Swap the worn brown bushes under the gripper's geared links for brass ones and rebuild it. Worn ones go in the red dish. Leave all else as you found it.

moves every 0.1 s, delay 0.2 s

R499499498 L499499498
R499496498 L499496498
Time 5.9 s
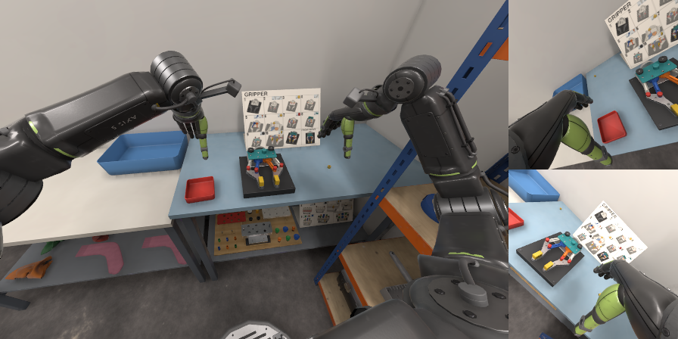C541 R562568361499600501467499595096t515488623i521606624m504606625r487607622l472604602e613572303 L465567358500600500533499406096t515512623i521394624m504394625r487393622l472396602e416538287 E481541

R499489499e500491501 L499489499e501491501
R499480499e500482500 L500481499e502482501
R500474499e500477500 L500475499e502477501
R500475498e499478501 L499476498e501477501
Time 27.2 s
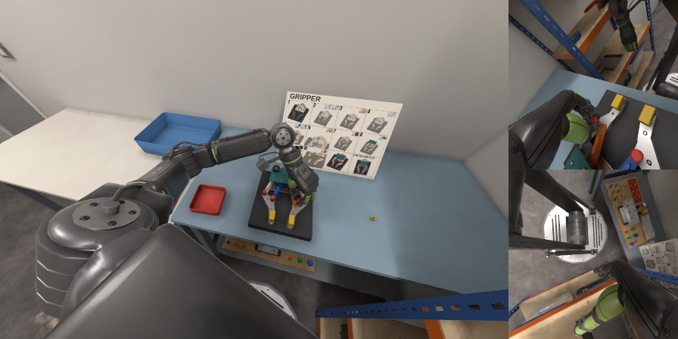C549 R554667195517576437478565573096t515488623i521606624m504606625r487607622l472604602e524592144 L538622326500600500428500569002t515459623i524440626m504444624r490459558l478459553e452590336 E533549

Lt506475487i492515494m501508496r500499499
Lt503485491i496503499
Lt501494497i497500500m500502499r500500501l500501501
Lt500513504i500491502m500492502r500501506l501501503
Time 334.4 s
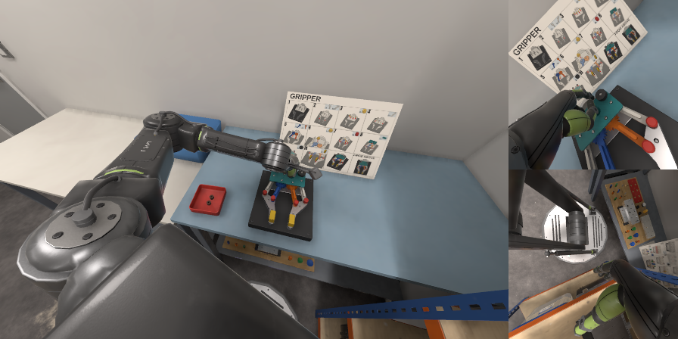C549 R554667195517576437478565573096t515488623i521606624m504606625r487607622l472604602e524592144 L532624348500600500452500412000t532422595i529390621m505460564r490462558l478462555e446568343 E533549

L499500500
hold
hold
hold
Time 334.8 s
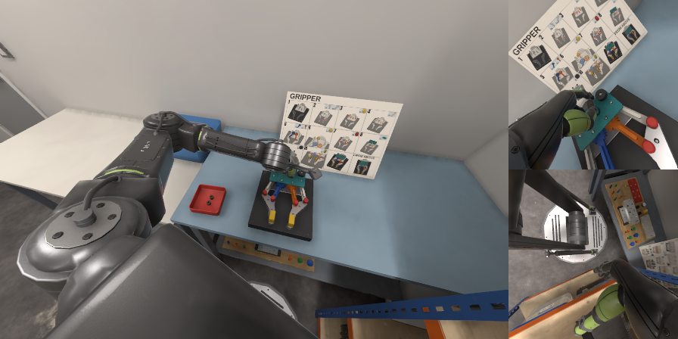C549 R554667195517576437478565573096t515488623i521606624m504606625r487607622l472604602e524592144 L532624348500600500452500412000t532422595i529390621m505460564r490462558l478462555e446568343 E533549

L500494500
L501488501
L506482503500496500500
L513480505500492500500
L522486508500487500500
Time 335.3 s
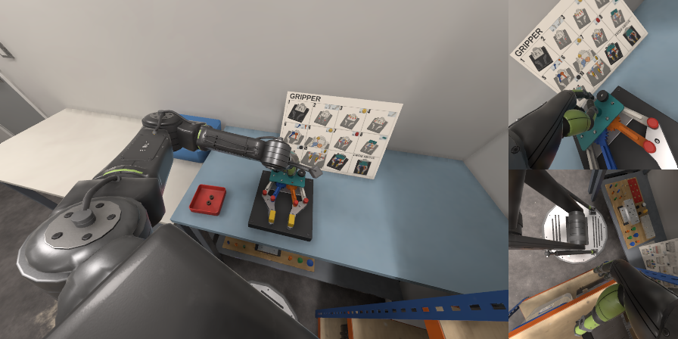C549 R554667195517576437478565573096t515488623i521606624m504606625r487607622l472604602e524592144 L532621349500600500452500412000t532422595i529390621m505460564r490462558l478462555e446567343 E533549

L527494510500483501500
L525497510500484501500e539500501
L520498509500487500500e529498500
L514500506501491500500
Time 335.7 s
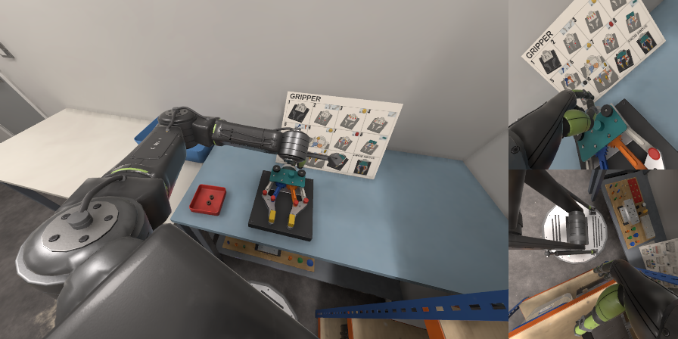C549 R554667195518576437478565573096t515488623i521606624m504606625r487607622l472604602e524592144 L540616352500600499469499405000t532422595i529390621m505460564r490462558l478462555e458567345 E533549

L509500503501494500500
hold
L501499501500499499500
hold
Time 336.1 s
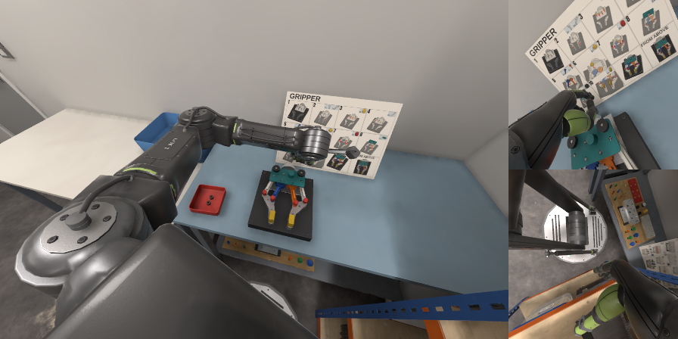C549 R554667195517576437478565573096t515488623i521606624m504606625r487607622l472604602e523592144 L547616355500600500484500401000t532422595i529390621m505460564r490462558l478462555e468567345 E533549

hold
hold
Lt500507508i499501501m500501504
Lt497528524i497502502m500499526r500500502
Lt490564531i495507503m500474552r500499504l501500502
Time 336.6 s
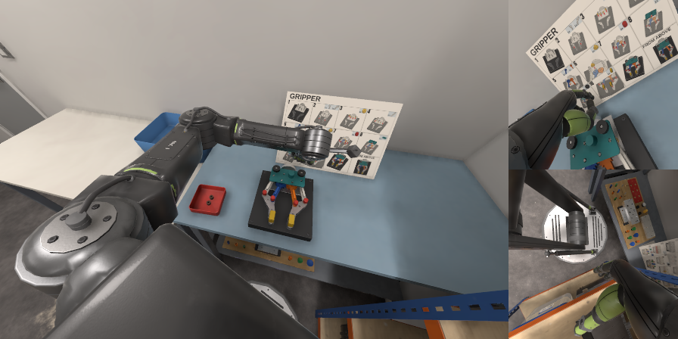C549 R554667195517576437478565573096t515488623i521606624m504606625r487607622l472604602e524592144 L547616355500600500485500401000t532422595i529390621m505460564r490462558l478462555e468567345 E533549

Lt485571520i496504502m501441552r500498506l501499503
Lt487558504i498503502m501445531l501500502
Lt492531497i499501501m501467508r500499503l501500502
Lt496515497i499500500m500483500
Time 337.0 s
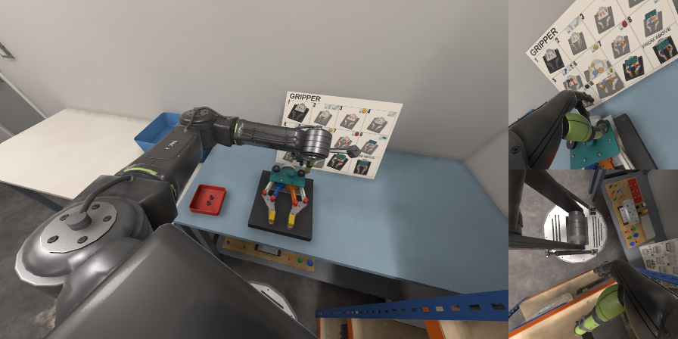C549 R554667195517576437478565573096t515488623i521606624m504606625r487607622l472604602e524592144 L547616355500600500485500401050t523479627i524395624m505434618r490461562l479462556e468567345 E533549

Lm500490499r500499501
Li500498499l500499501
L500500499t500492502i501506501m500506500r500500501l500499501
L500504500t500485501i501511500m500512500
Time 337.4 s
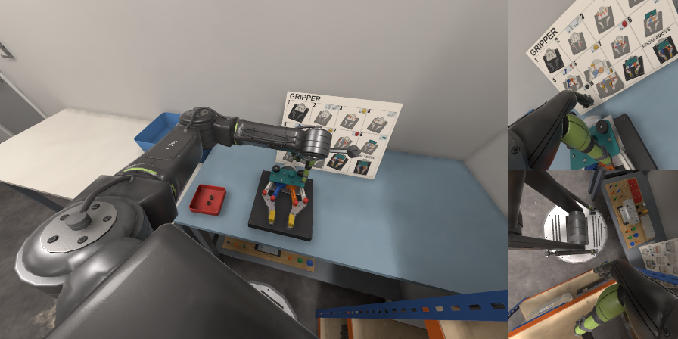C549 R554667195517576437478565573096t515488623i521606624m504606625r487607622l472604602e524592144 L547616355500600500485500401096t515512623i523396625m506396626r490460565l479462558e468567345 E533549

L500509500t500486501m500512500
L500512500t500492500i500505498m500512500
L500512499i500509499m500512500
L500509500t500497498i500513500m500512500
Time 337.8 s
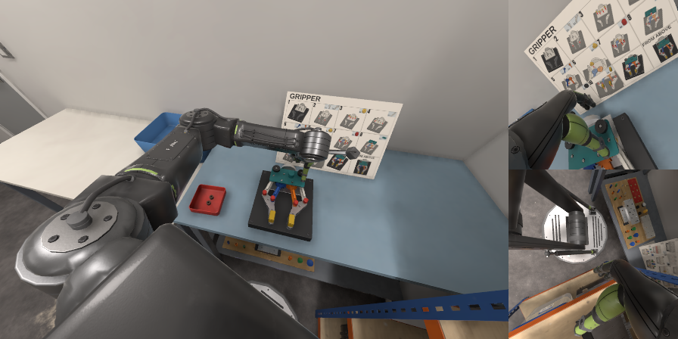C549 R554667195517576437478565573096t515488623i521606624m504606625r487607622l472604602e524592144 L547618355500600500485500401074t515497627i524408625m506407625r490460566l479461559e468569344 E533549

L500505500t500490500i500513500m500512500
Lt500488500i500510500m500505500
Lt500489500i500505500m500505500
Lt500500499i500501500m500502500
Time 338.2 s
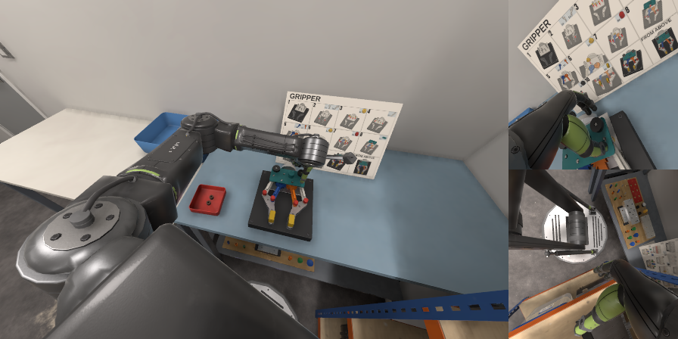C549 R554667195517576437478565573096t515488623i521606624m504606625r487607622l472604602e524592144 L547622355500600500485500401052t515490625i524422625m506423625r490460566l479461559e468570344 E533549

Lt500495499i499504500m500507499r500500498l500500499
Lt500499500i500501500m500501500r500500499l500500501
Lt501491499i500504499m500503499r500500499l500500499
Lt500498500i500499500m500499500r500500501l500500501
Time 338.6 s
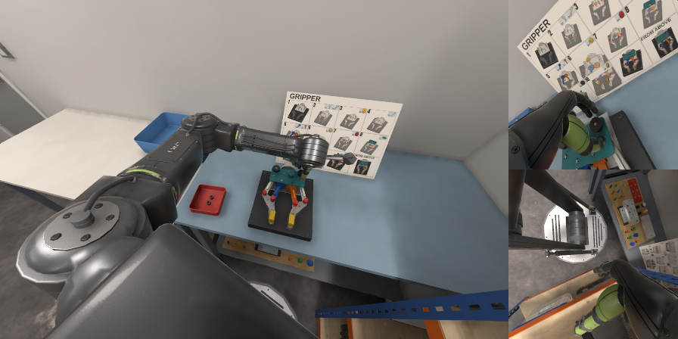C549 R554667195517576437478565573096t515488623i521606624m504606625r487607622l472604602e524592144 L547622355500600500485500401040t515483624i523427625m506428625r490460565l479461559e468570344 E533549

Lt500495500i500503500m500502500r500499500l500500499
Lt499501501i500498501m500498501r500500501l500500501
hold
Li500498500
Lt500501500
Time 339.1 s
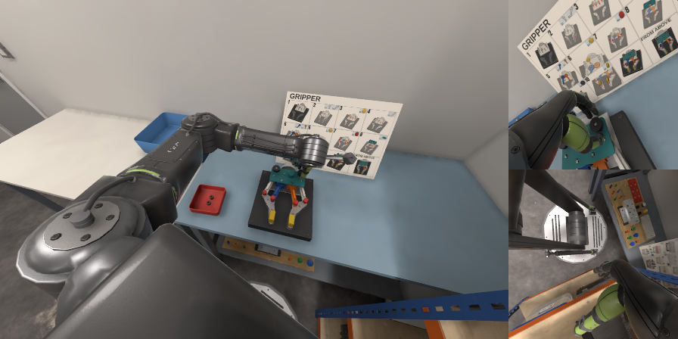C549 R554667195517576437478565573096t515488623i521606624m504606625r487607622l472604602e524592144 L547622355500600500485500401036t515478624i524428625m506428625r490460566l478461559e468570344 E533549

hold
Lt500494500i500505500m500505500
Lt500495500
Lt500495500i500505500m500506500
Lt500496500i500505500m500506500
Lt500496500i500505500m500506500
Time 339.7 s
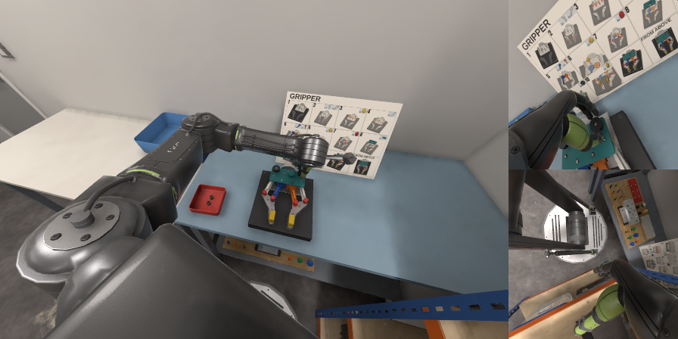C549 R554667195517576437478565573096t515488623i521606624m504606625r487607622l472604602e524592144 L547622355500600500485500401029t515475624i524431625m506431626r490460566l478461560e468570344 E533549

Lt500501500i500505500m500501500
Lt500501500i500503500
Lt501491498i499503499m500505498r500500499l501500499
L499500499t501484496i499506498m500508497r500500497l501500497
Lt501486497
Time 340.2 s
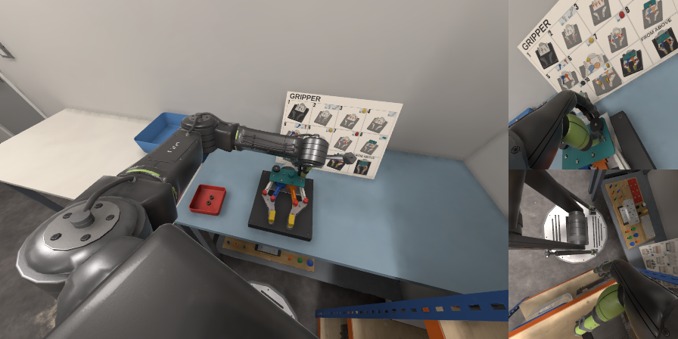C549 R554667195517576437478565573096t515488623i521606624m504606625r487607622l472604602e524592144 L547622355500600500485500401024t515475625i524436626m506434626r490460566l478461560e468570344 E533549

L500500500500501501500t501486496i499507498m500509497r500500497l501500497
L500500500500509501500r500500497l501499497
L500499500500519500500r500500497
L499499500500527499500m500508497r500500497l500500498e474492503
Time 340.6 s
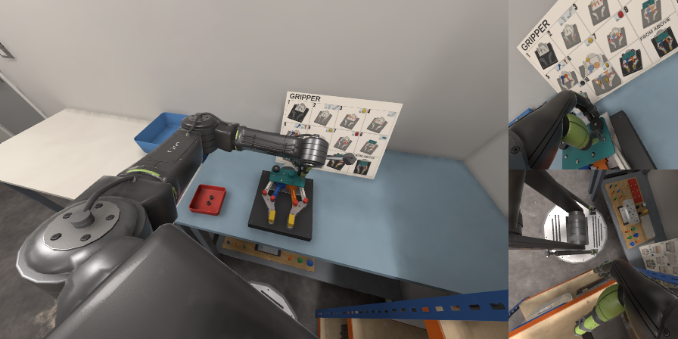C549 R554667195517576437478565573096t515488623i521606624m504606625r487607622l472604602e523592144 L547622355500600500482500402021t515472624i524437625m506435626r490460563l479461556e468570344 E533549

L500500500500532500500t498485496r500500497l500500498
L500499499500530500500t496483495i499508497l500500498
L500499499500524499500t495481494i499509497m500508497r500499498l500499498
L501499499500514499500t494481494i499510497
